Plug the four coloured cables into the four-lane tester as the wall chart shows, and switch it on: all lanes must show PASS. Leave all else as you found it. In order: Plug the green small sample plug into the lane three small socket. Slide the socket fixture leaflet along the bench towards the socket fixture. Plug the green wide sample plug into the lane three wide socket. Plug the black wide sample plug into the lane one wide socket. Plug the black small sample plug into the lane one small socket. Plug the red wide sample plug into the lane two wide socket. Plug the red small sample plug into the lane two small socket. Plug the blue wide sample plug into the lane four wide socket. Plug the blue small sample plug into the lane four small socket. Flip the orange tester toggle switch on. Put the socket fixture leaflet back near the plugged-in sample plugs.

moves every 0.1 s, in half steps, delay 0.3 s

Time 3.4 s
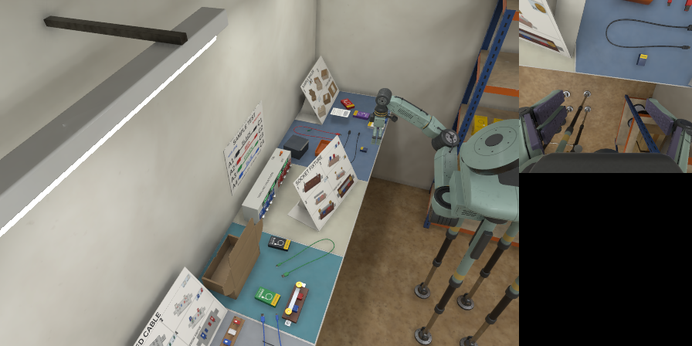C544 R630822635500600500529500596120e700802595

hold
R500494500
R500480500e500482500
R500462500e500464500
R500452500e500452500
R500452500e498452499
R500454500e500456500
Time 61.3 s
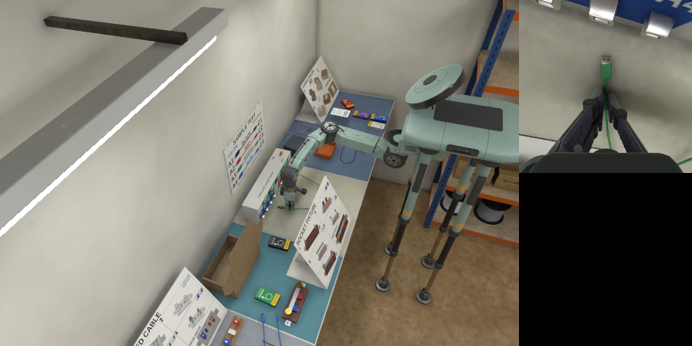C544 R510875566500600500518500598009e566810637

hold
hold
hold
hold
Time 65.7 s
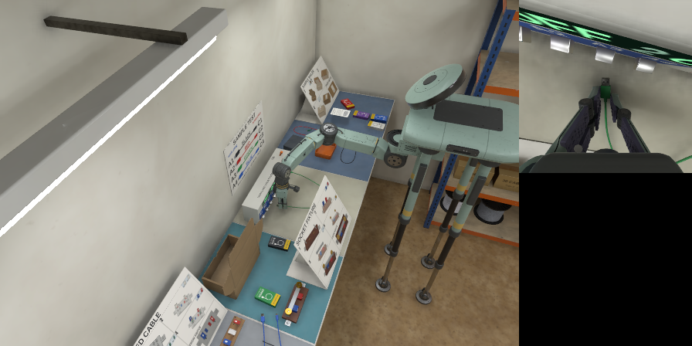C544 R500870566500600500520500598015e564810632

R493496497
hold
hold
hold
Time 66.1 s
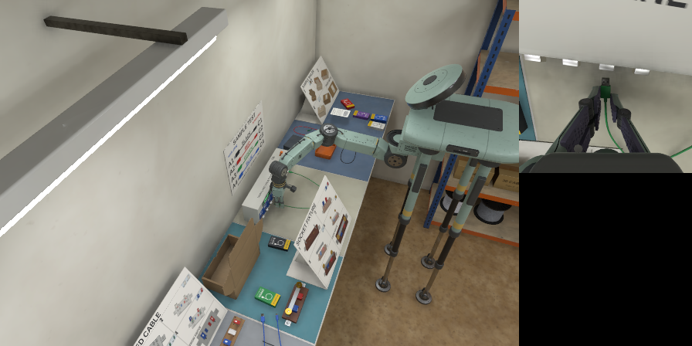C544 R497866565500600500531500595015e563808627

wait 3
R490498504
R483498510
R485500509
R491500505
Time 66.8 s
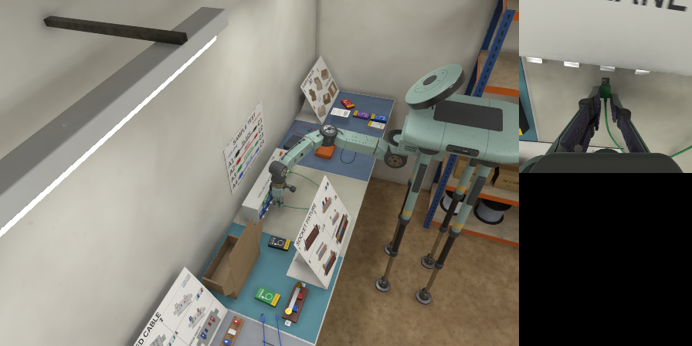C544 R497866565500600500531500595015e563808627

R495500502501504503500
R497500503501508503500
R496500500500514500500
R492500499500516500500
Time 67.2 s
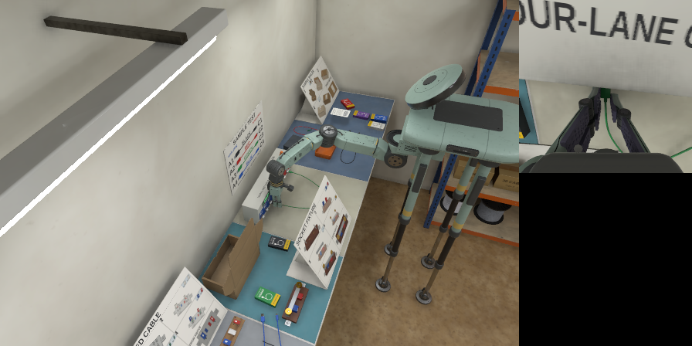C544 R494866566500600500531500595015e562808625

R494500499500512500500
hold
R497500501
hold
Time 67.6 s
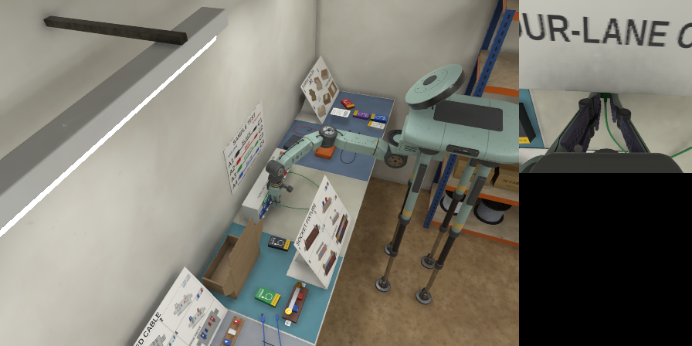C544 R493866566500600500538500592015e562808624

R497500503
R490500504
R483500508
R479500508
R478500510
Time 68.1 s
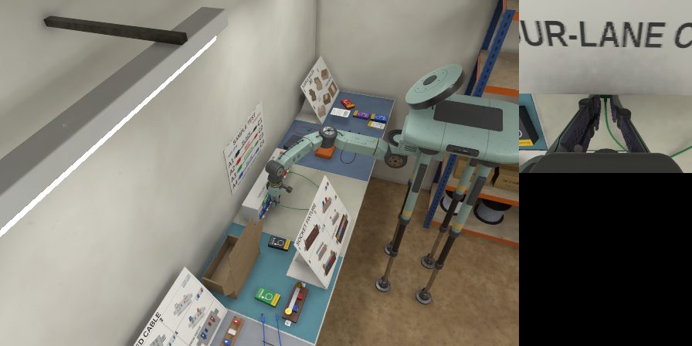C544 R493866566500600500540500592015e562809624

R481500509
hold
R495500502e501490503
R503500499502500505521
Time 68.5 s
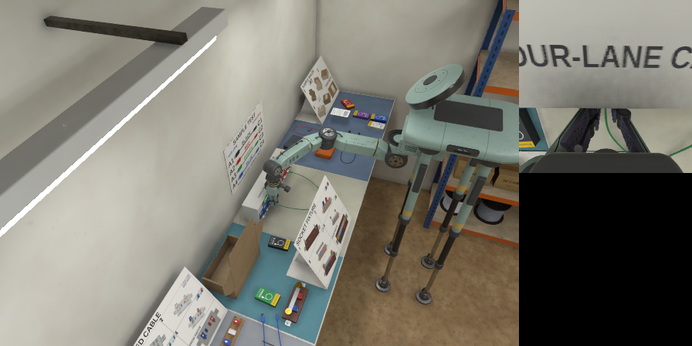C544 R491866567502600499540500592015e561809622

R504500500
R504500500
hold
hold
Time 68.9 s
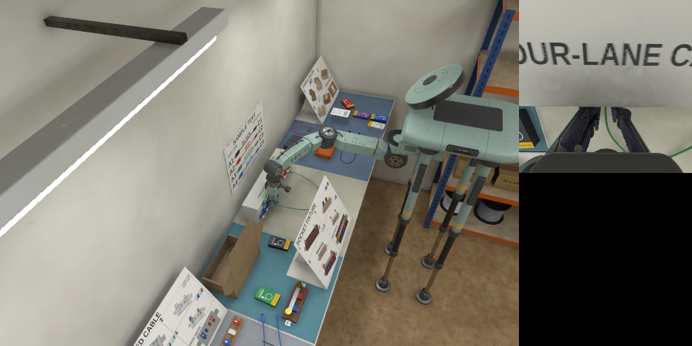C544 R491866567500600500540500592017e562808623

hold
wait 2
R502494501
R505484504500502500500
R516472513500506500500
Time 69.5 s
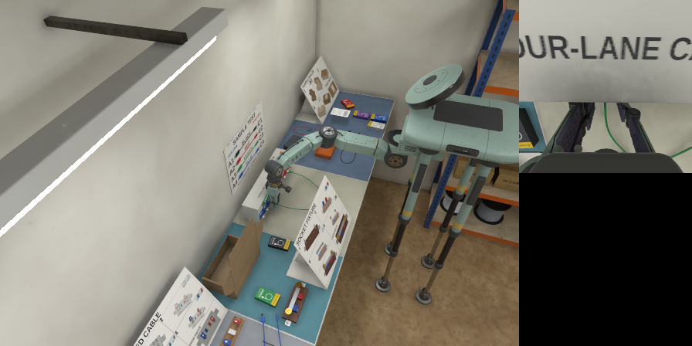C544 R492866566499600500540500592036e562808624

R531466524500510500500
R549462538498516499500e530468563
R566462554498520499500
R575466564501524498500
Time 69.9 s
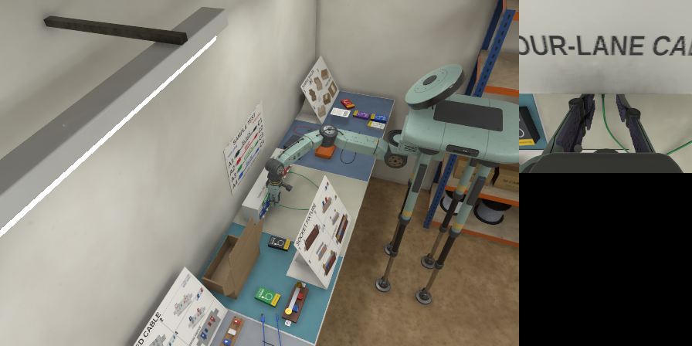C544 R493863568499600501542500591036e563806625

R579472571501524498500e556470587
R578478577499526497500e564474588
R577484581499526497500e571478584
R574494586499526497500e576484582
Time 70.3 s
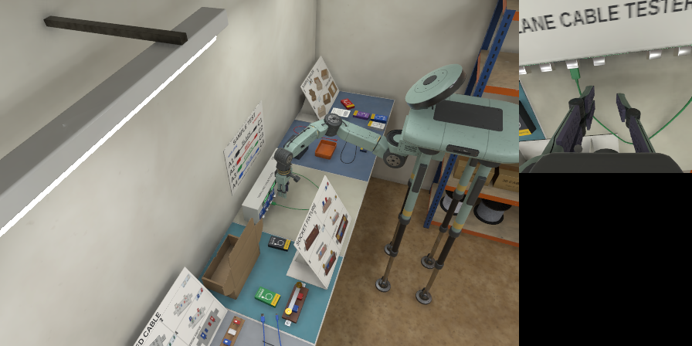C544 R505855578499600500554500584036e570800641

R569498588501526498500e577488574
R569500593501526498500e582492572
R568500590499526497500e584494564
R567500592499526497500e591494561
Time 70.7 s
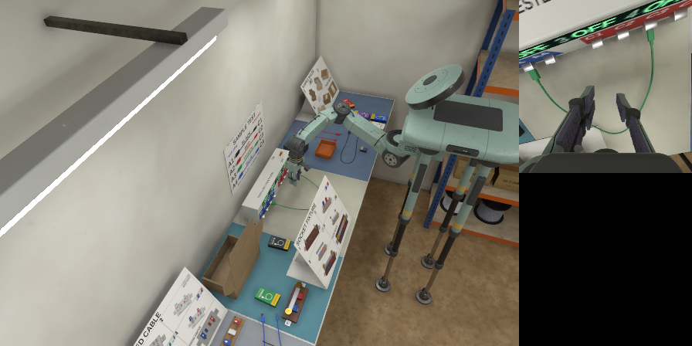C544 R521852594499600500568501573036e585795659

R567500592499526497500e595494553
R568500590501526498500
R570500591501526498500
R568500590501526498500
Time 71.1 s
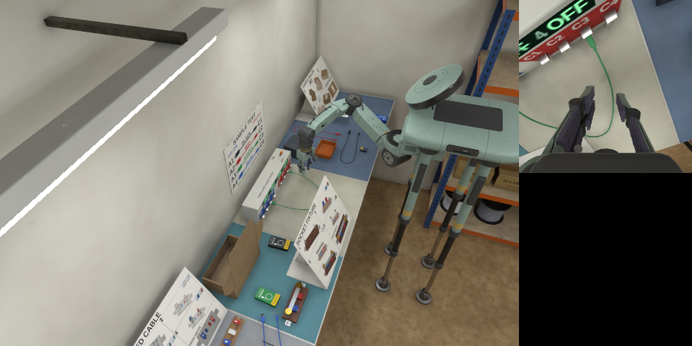C544 R535852613499600500580501559036e603793673

R569500593499526497500e605504530
R568500590499526497500e604500521
R566500589501526498500
R566500589501524498500
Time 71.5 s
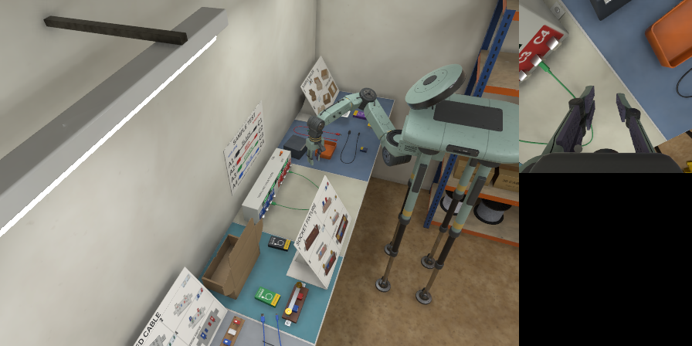C544 R549852632499600500590501543036e624794683

R566502589501524498500
R568502590501526498500e595508497
R568500590501526498500e595504491
R569502588500526500500e591506486
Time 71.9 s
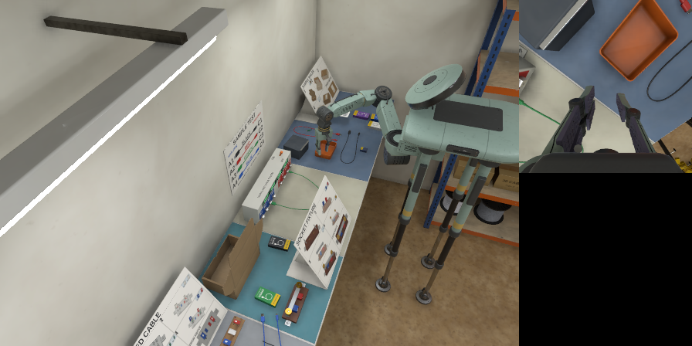C544 R563852651500600500597500526036e646795687

R568506586500524500500
R570514586501526498500
R570520586501526498500
R572524585501526498500e568518479
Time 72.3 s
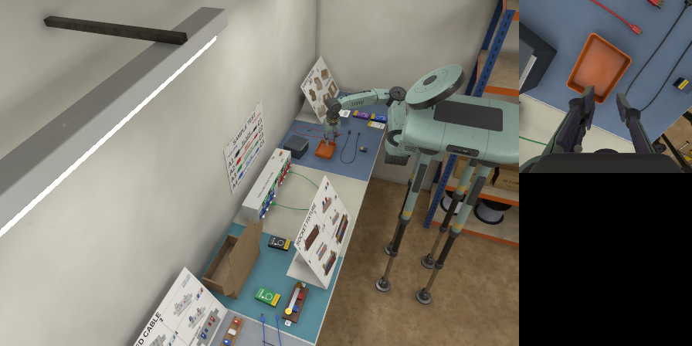C544 R577852670500600499600500508036e666798686

R572526585503526499500e562514477
R572526585503526499500e558516477
R568526579500524500500e548516479
R563524572500522500500e538512482
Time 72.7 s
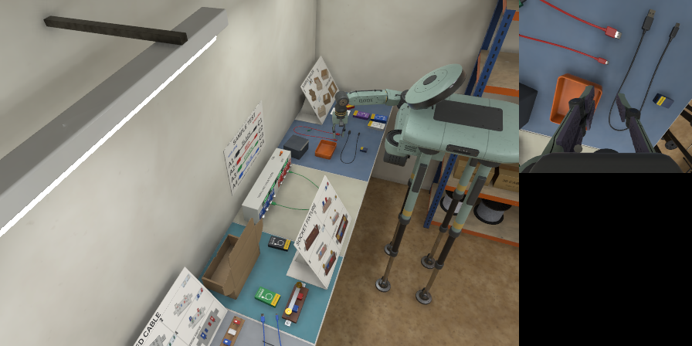C544 R592856688500600499599500490036e682802682

R555522565501520498500
R539516545503514499500
R525510528503508499500
R510504513502504501500
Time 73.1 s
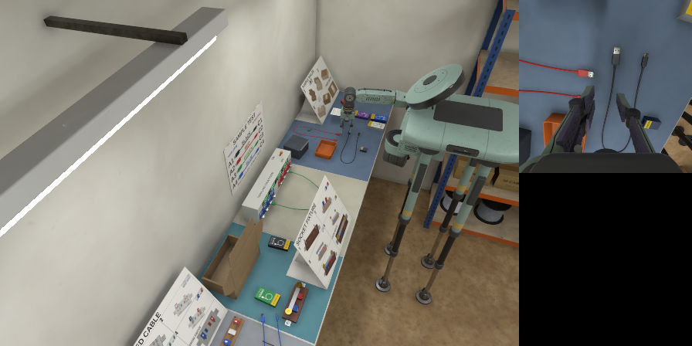C544 R606861704500600499596500472036e692805678

R502500505500502500500
hold
hold
hold
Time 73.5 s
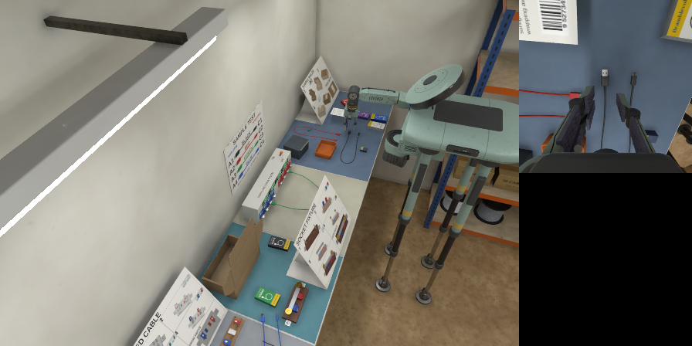C544 R612863711500600500594500465036e695807676

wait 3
R501500503 B500502500
R501500507 B499503500
R502500510 B498505500
R503500512 B498506500
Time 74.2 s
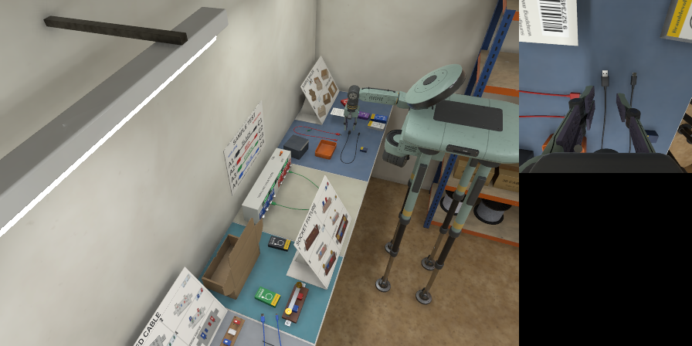C544 R612863712500600500594500465036e695807677

R503500514 B498508500
R501500518 B498509500
R503500523 B498511500
R504500526 B497512500
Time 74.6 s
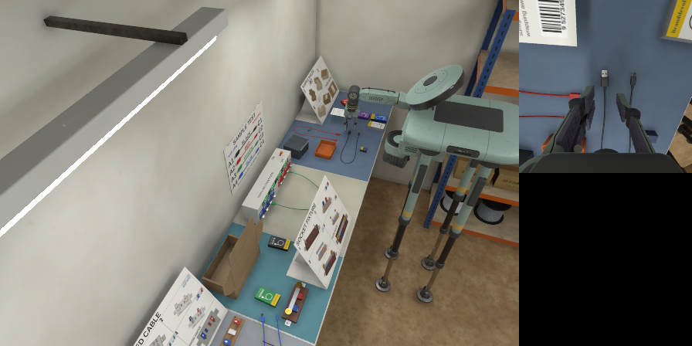C544 R612863712500600500594500465036e694808675

R504500526 B497513500
R506500527 B496514500
R507500529e495496502 B496515500
R506500531e495496502 B496515500
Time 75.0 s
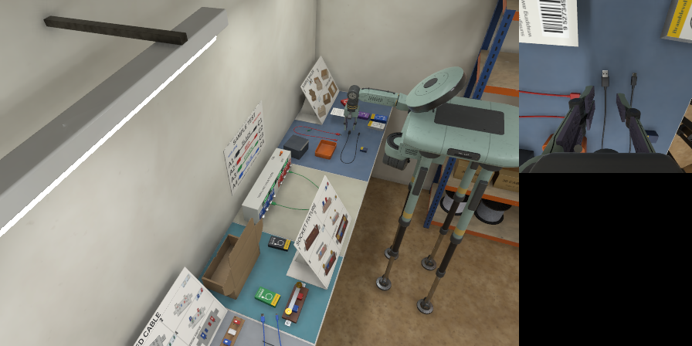C544 R612863712500600500594500465036e692808671

R506498533e491498505 B496515500
R507502535 B496516500
R507502534 B496517500
R506500533 B496517500
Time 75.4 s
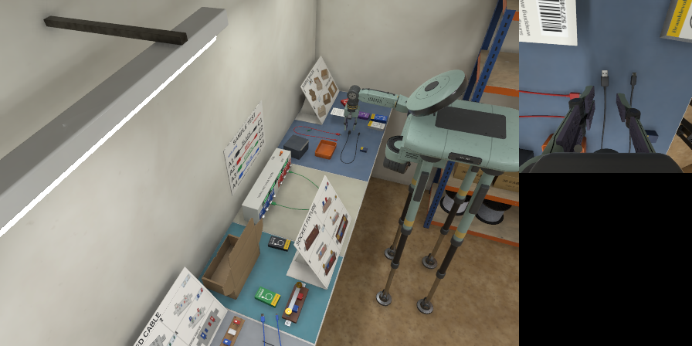C544 R612863711500600500594500465036e690808666

R505500535 B496517500
R506500533 B496516500
R506500533 B496516500
R506500531 B496516500
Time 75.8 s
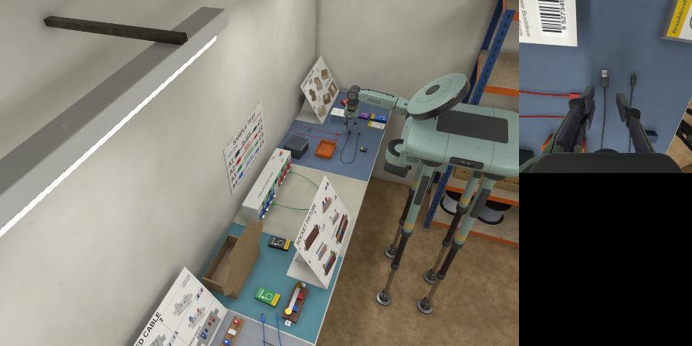C544 R612863712500600500594500465036e686809661

R506500531 B496515500
R505500528e487496505 B496514500
R506500527e487494505 B497513500
R505500524 B497512499
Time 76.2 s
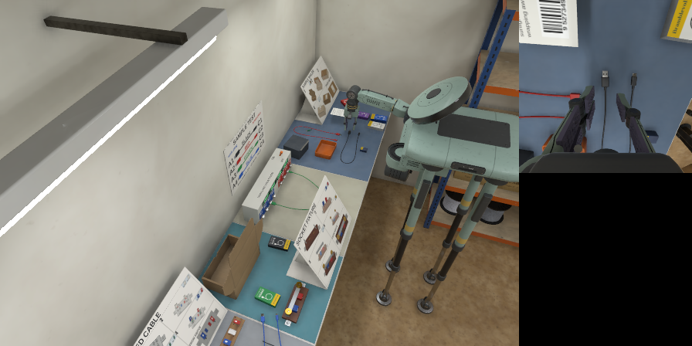C544 R612863712500600500594500465036e682810656

R503500523 B497511499
R503500519 B497510500
R504500517 B498508501
R503500512 B499507500
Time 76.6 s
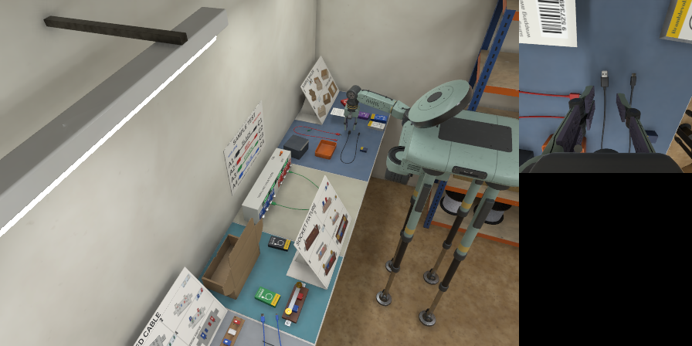C544 R612863712500600500594500465036e678810651

R502500510 B499505500
R501500507 B499503500
B499502500
hold
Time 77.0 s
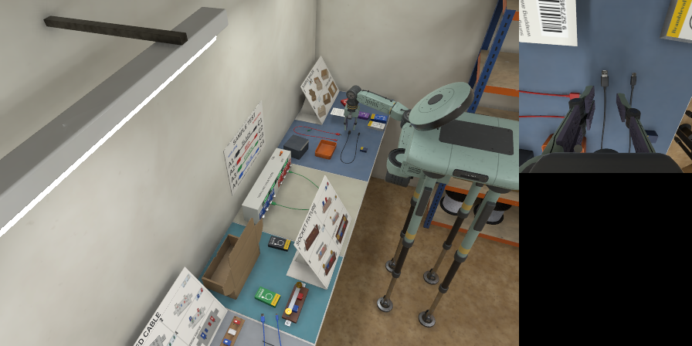C544 R612863712500600500594500465036e676810648

hold
hold
hold
R499516502
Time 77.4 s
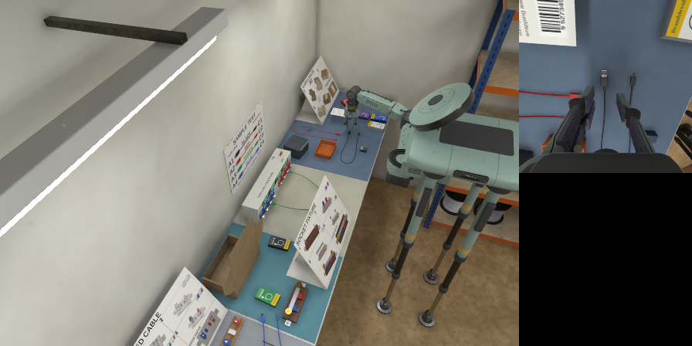C544 R612863711500600500594500465036e675810647

R499532502500498500500
R500546504
R500550504500498500500
R499540502500498500500
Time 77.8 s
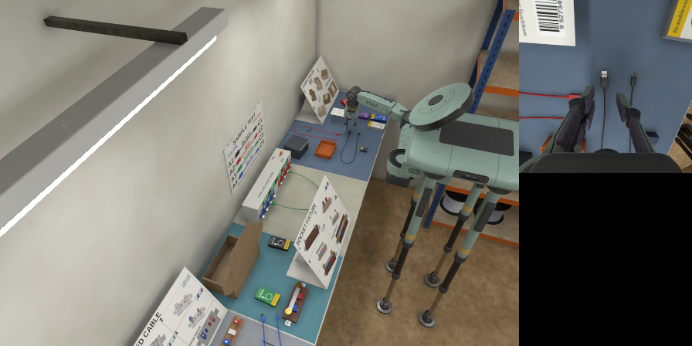C544 R612865712500600500594500465036e675811648

R499524502
hold
R500502500
R500502500500500500464
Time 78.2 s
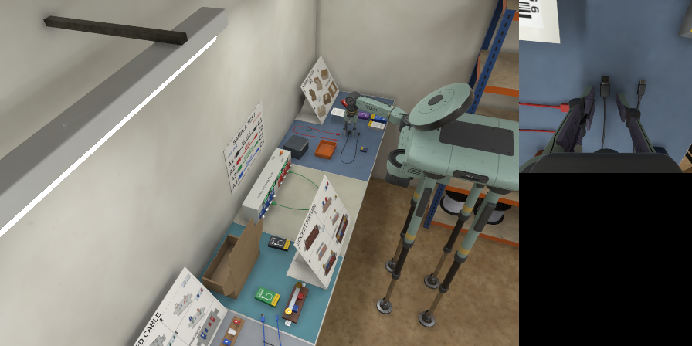C544 R612874712500600500594500466036e675816648

hold
hold
hold
hold
hold
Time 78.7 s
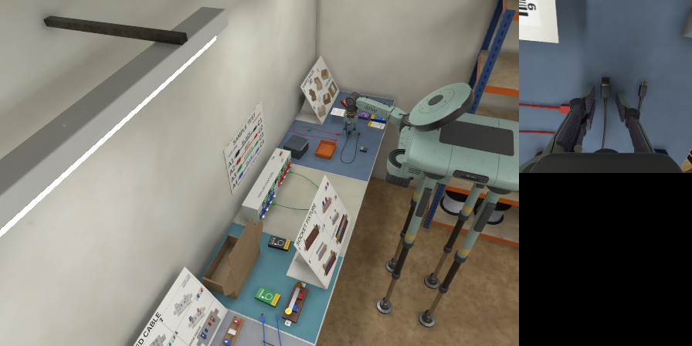C544 R612875712500600500594500467032e676817648

hold
hold
R500500500
hold
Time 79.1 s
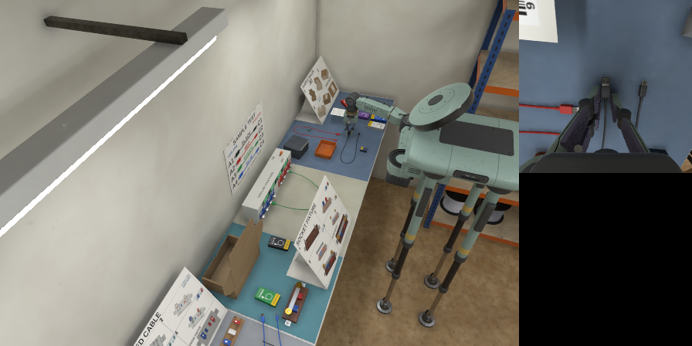C544 R612875712500600500594500467015e676817648

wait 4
R499500502
hold
hold
hold
R500492500
R501482498e501486498
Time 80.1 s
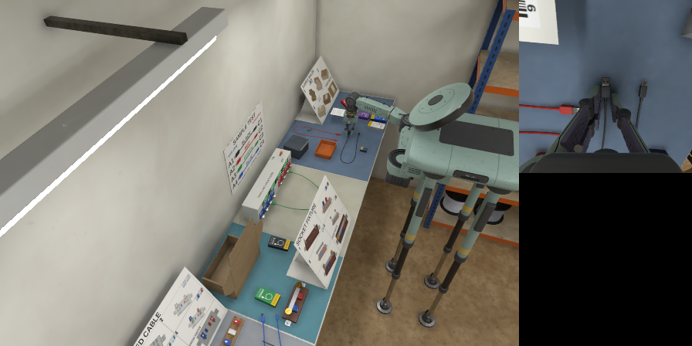C544 R612875713500600500594500466015e675817648

R496462494e502474494
R490446487e497466497
R481428479500498500500
R474416469
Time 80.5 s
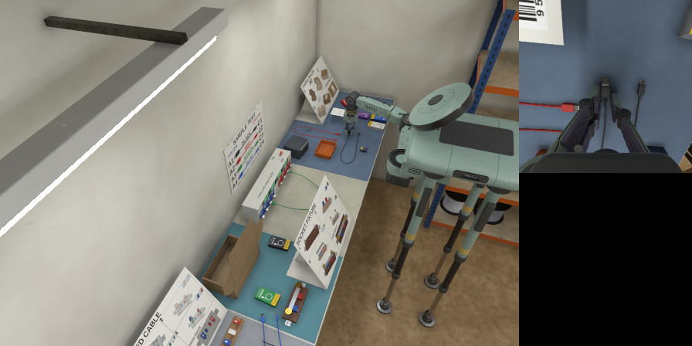C544 R612872712500600500594500466015e675816648

R465408459500498500500
R461408453500496500500e488450493
R456410446498492499500e484448491
R454416444498490499500e481456494
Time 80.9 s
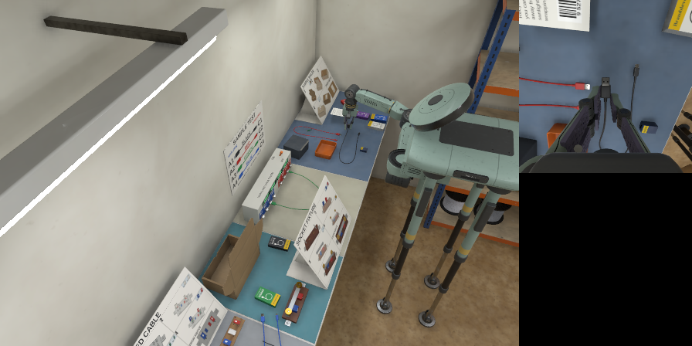C544 R608857707500600500595500467015e675808647

R451424438498486499500e478460495
R446430429498482499500e479462493
R444438426498480499500e476466494
R442438423499478502500e471468496
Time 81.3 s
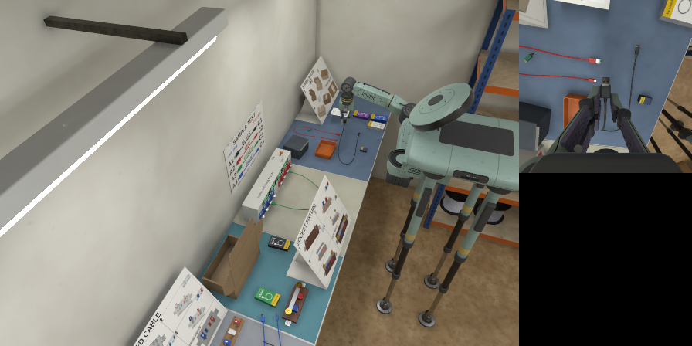C544 R599838696500600501596500473015e672798646

R442444423499478502500e468470497
R442450421498474499500e464484504
R441462414498468499500
R442478412498462499500
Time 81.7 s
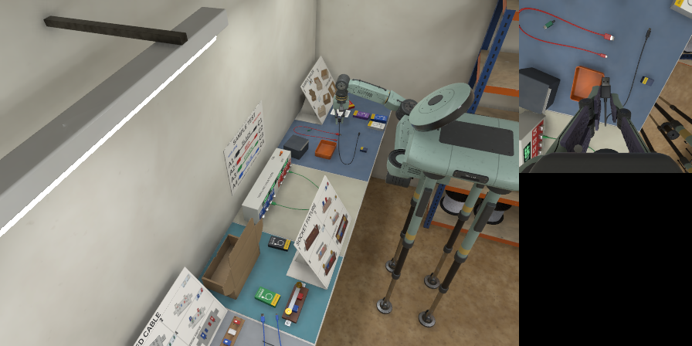C544 R587825680500600501599500488015e667791645

R443494410500458500500
R442502406499452502500e460500507
R440510401497448501500e456502507
R441512399497446501500e449504508
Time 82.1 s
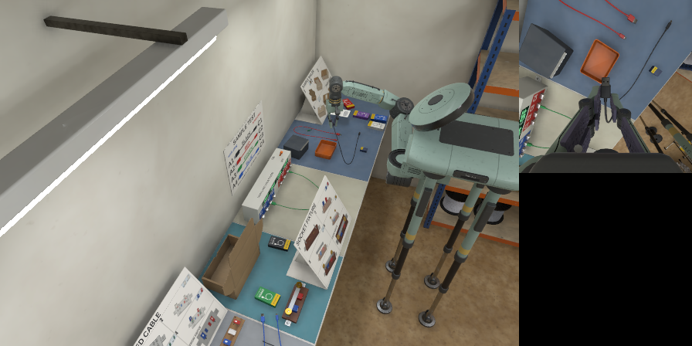C544 R575818662501600500599499512015e659788646

R442512401500448500500e441506510
R442514406500450500500e436506507
R440518407498454499500e429506504
R438524411497460501500e428506500
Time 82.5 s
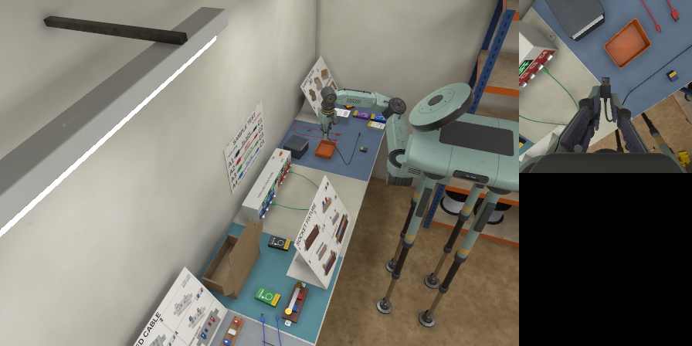C544 R563820642500600500588500547015e650788647

R436532412497466501500e423508497
R433538413499470502500e418510493
R431540416499472502500e413512489
R432540419499474502500e413514485
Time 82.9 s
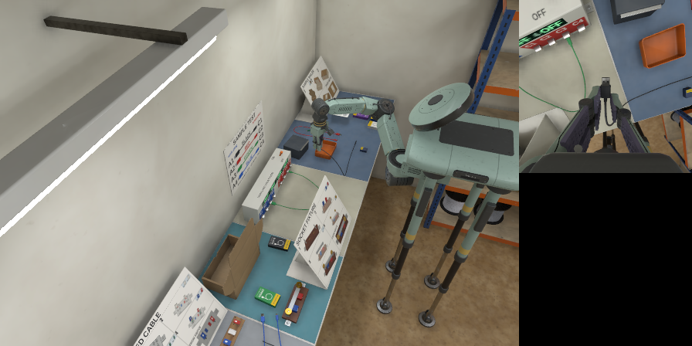C544 R551824622500600500569500572015e635789648

R432540421500474500500e414512478
R431542418499474502500e411514473
R431542418499476502500e413518469
R433542417499476502500e414518463
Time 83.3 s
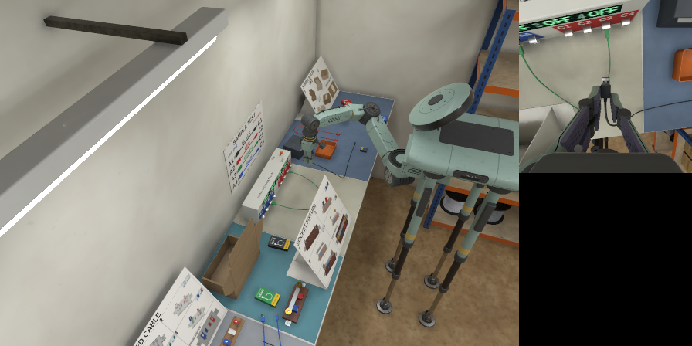C544 R537832605501600500554500584015e617791645

R433540417499480502500e416518458
R435538413499484502500e418516452
R440534411501490503500e422514447
R442534406501494503500e425516442
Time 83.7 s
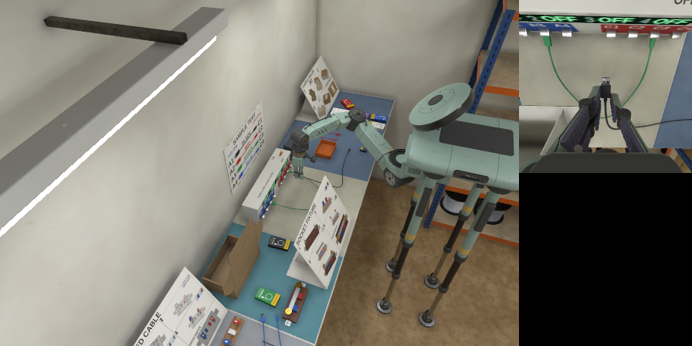C544 R523841588501600500538500593015e599794638

R444532407e429514437
R444530407e431514432
R445530405e434516426
R445532405e438518421
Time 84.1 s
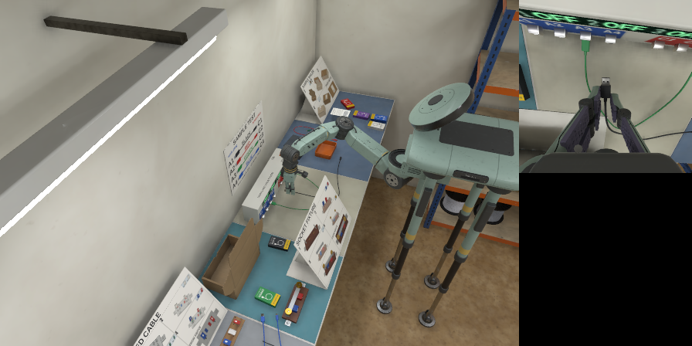C544 R510849568501600500531500595015e582798627

R447532416e447520425
R449532430e456520431
R459532454
R467528475
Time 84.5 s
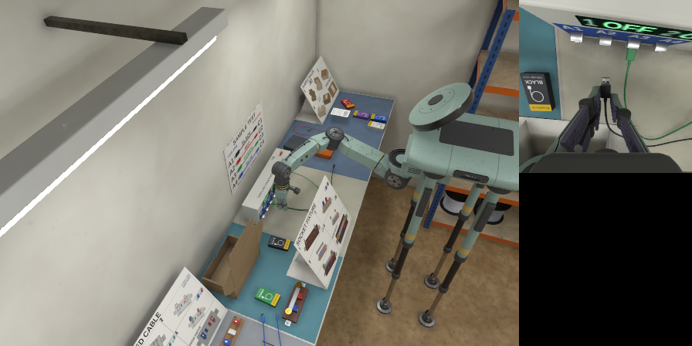C544 R499855549501600500531499595015e568801611

R478522495
R488514503
hold
R497502501
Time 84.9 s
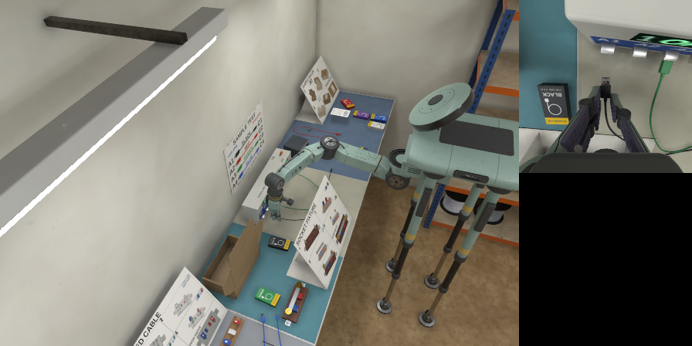C544 R492861540500600500531500595015e560805599

hold
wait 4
R492504503
R483510508
R481514509
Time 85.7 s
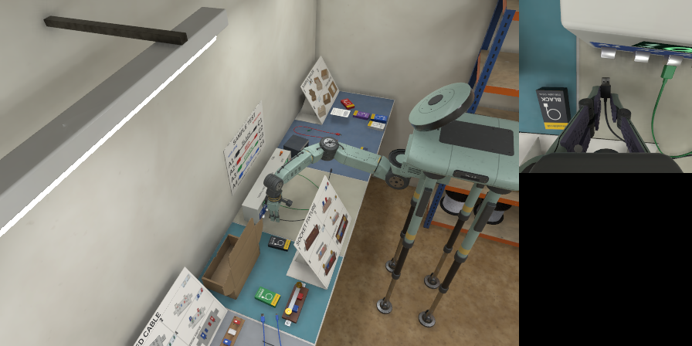C544 R491863540500600500531500595015e560807599

R483514508
R491510507
R497504503
hold
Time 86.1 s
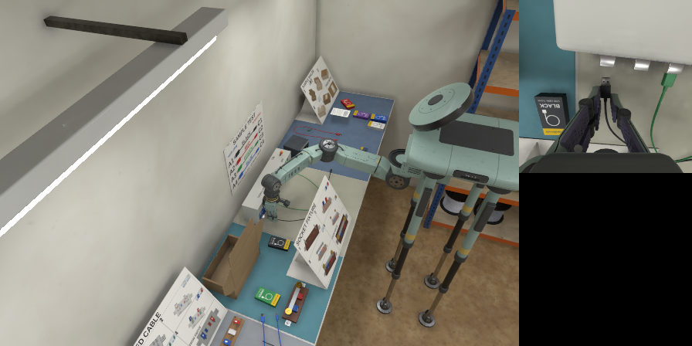C544 R487865542500600500531500595015e559808598

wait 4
R493500501
R488500503
R488502503
R490500502
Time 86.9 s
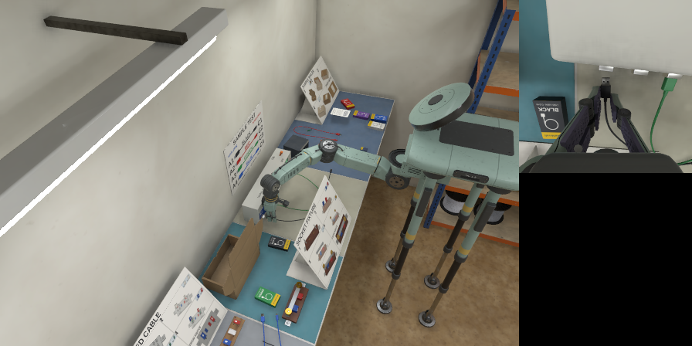C544 R487866542500600500531500595015e559809597

R492500503
R494500504
R496500505500504500500
R497500503500508500500
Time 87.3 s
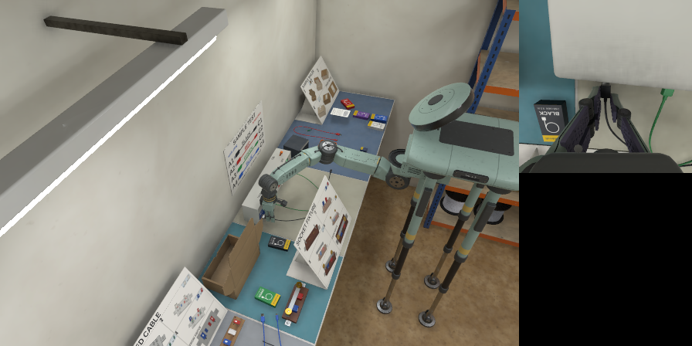C544 R484866543500600500531500595015e558809596

R496500500500512500500
R492500499500516500500e499492491
R494500499500512500500e499494493
hold
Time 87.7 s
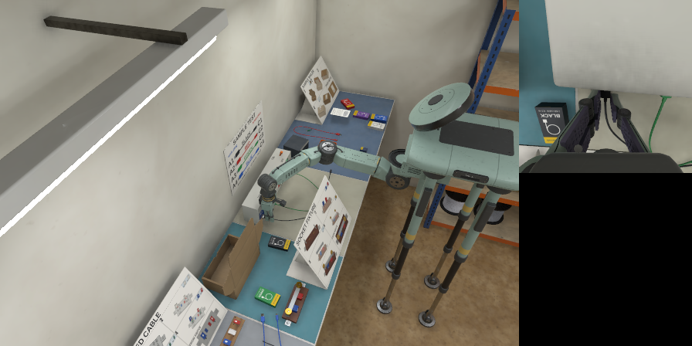C544 R484866543500600500533500594015e558810595

hold
hold
R490500504
R483500508
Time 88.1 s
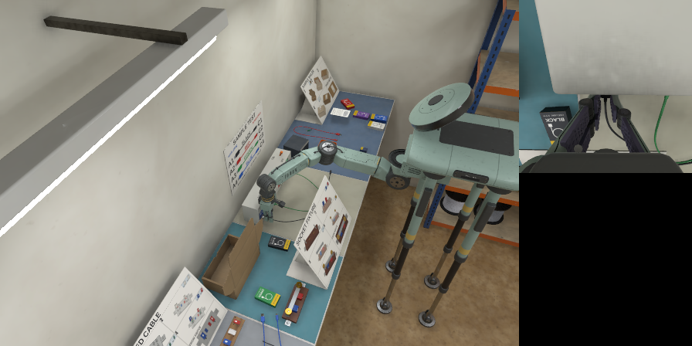C544 R483866543500600500540500592015e557809594

R478500510
R478500510
R481500509
hold
